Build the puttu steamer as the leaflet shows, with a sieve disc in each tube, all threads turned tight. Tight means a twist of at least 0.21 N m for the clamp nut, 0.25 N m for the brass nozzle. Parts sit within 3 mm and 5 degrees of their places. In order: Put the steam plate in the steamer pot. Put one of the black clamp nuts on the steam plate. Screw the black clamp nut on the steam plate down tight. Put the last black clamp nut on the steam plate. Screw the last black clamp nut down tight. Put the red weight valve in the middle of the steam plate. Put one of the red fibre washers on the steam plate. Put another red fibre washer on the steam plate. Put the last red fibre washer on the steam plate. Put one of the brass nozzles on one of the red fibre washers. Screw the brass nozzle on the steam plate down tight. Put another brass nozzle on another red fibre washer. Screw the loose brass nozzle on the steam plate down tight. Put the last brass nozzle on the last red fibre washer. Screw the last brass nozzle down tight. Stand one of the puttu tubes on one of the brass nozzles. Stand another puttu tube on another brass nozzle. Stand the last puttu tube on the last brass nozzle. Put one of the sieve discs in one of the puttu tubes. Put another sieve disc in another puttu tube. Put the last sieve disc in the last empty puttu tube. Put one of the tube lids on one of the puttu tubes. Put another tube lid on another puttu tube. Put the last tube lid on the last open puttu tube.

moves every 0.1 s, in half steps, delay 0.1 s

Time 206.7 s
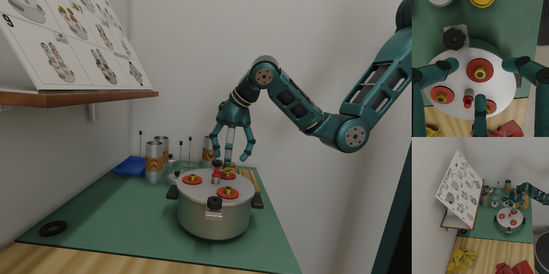C514 R522548393499600499574501432067t500458652i536521652m464521652e592525383

R538522599500500502500
R527544595500498500500
R512568581
R499582563502498498500
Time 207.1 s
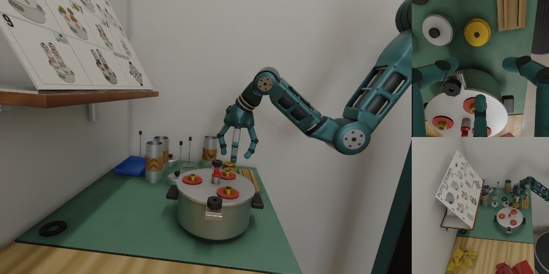C514 R527556412499600499574500433068t500458652i537521652m464521652e599528390

R493576540502498498500
R494558521
R495532509502500500500
hold
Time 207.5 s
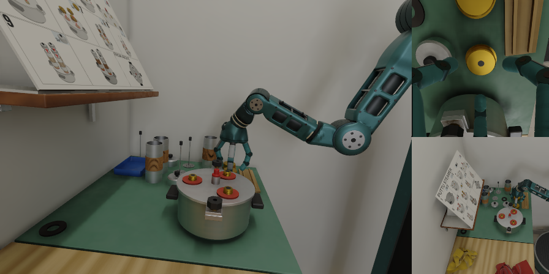C514 R527568418500600500574499433068t500458652i537521652m464521652e601528391

hold
hold
R500500498
hold
hold
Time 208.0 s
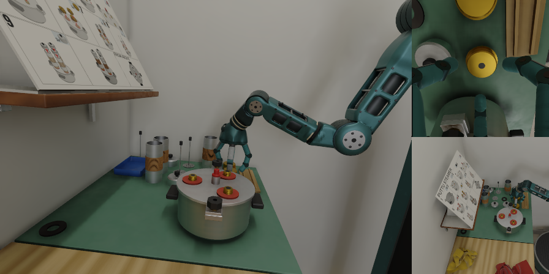C514 R526568418500600500574500433068t500458652i537521652m464521652e601528391

R500498498
hold
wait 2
R502516502
R502532502
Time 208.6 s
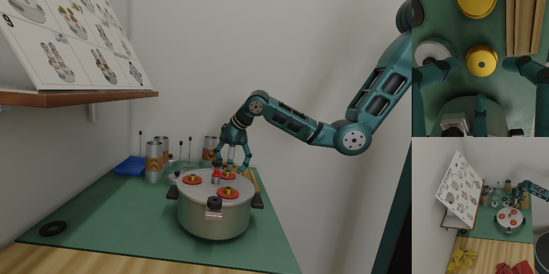C514 R526568418500600500574500433068t500458652i537521652m464521652e601528391

R504542501
R500540502
R500536502
R500530500
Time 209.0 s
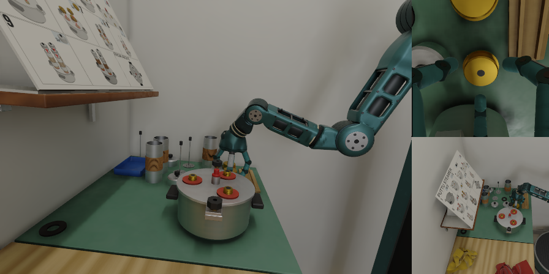C514 R527576418500600500574500433068t500458652i537521652m464521652e603529391

R502518500
hold
hold
Rt500503500i498499500m502499500
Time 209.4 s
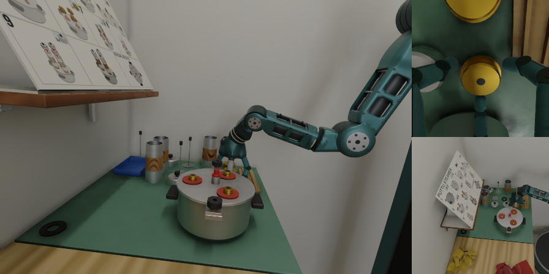C514 R527579418500600500574500433068t500458652i537521652m464521652e604529391

Rt500505500i496498500m504498500
hold
Rt500505500i496498500m504498500
Rt500505500i496498500m504498500
Rt500505500i496498500m504498500
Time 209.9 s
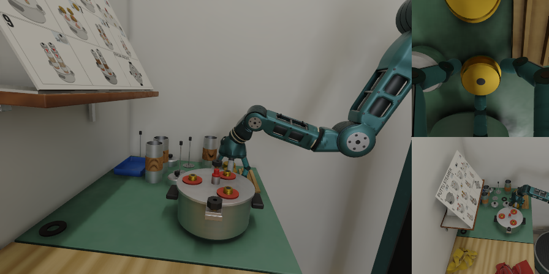C514 R527579418500600500574500433058t500464652i533519652m468519652e604529391

Rt500505500i496498500m504498500
Rt500505500i496498500m504498500
Rt500499500i496498500m499500500
Rt500505498i495497498m506497498
Rt500510497i489493496m512493496
Rt500515495i484491493m518490493
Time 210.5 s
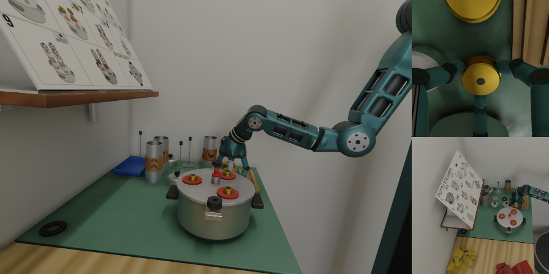C514 R527579418500600500574500433048t500469652i528516652m471516652e604529391

R500498500i484491494
R500490500
R500480500
R500474500
R500476500
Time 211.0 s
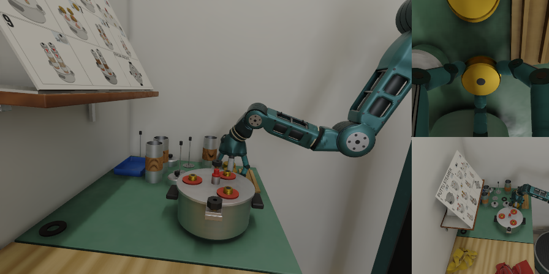C514 R527576418500600500574500433048t500469652i528516652m472516652e603529391

R500484500
hold
R500498500
hold
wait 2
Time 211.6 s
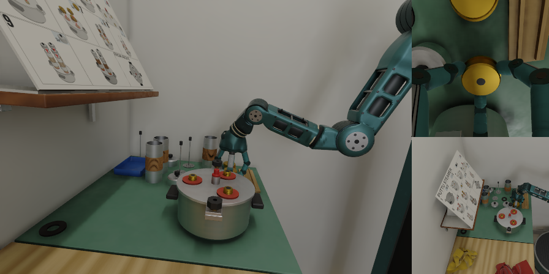C514 R527574418500600500574500433048t500469652i528516652m472516652e603529391

R500476498500496502500
R497448496500490502500
R497418492501484504500
R494400489501482506500
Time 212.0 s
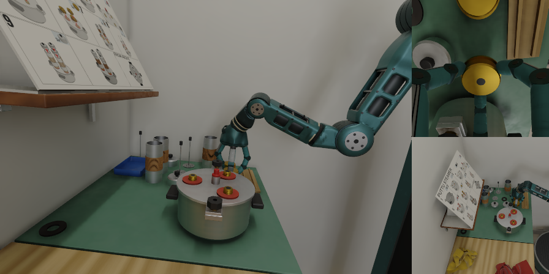C514 R526565417498600501578502438048t500469652i528516652m472516652e602528391

R486392476501478506500
R475398460503476504500
R459418438503478504500
R446440422500482502500
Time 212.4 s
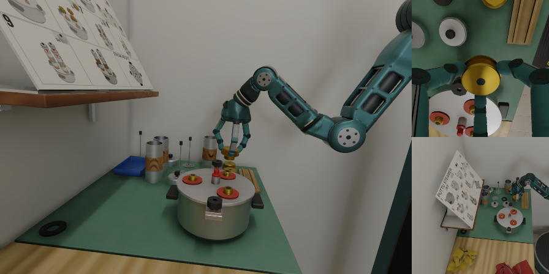C514 R521545410494600502587506451048t500469652i528516652m472516652e594525390

R438458411500486500500
R434466410500488500500
R432474410500488498500
R430478411500488498500
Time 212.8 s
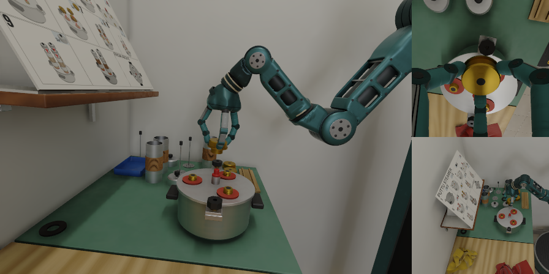C514 R508538391495600502591506459048t500469652i528516652m472516652e582519384

R432484410499488496500
R437494418499486496500
R458514444499488496500
R481530473500492498500
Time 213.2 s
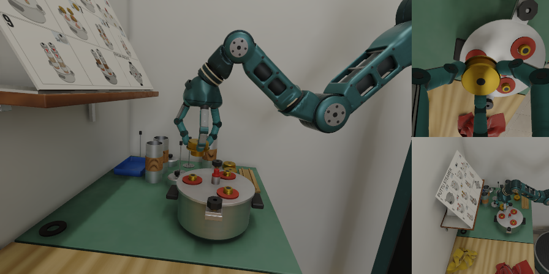C514 R496537375498600502595502468048t500469652i528516652m472516652e572510377

R497524492
R500510500500498500500
R500500502
hold
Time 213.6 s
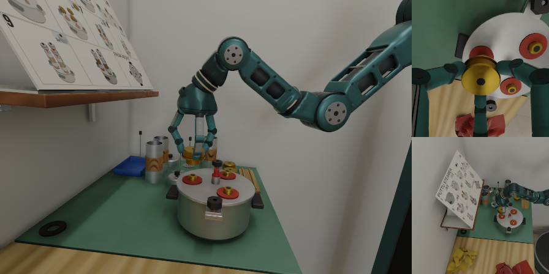C514 R495540374499600502595502469048t500469652i528516652m472516652e572511376

hold
hold
hold
R502498502
hold
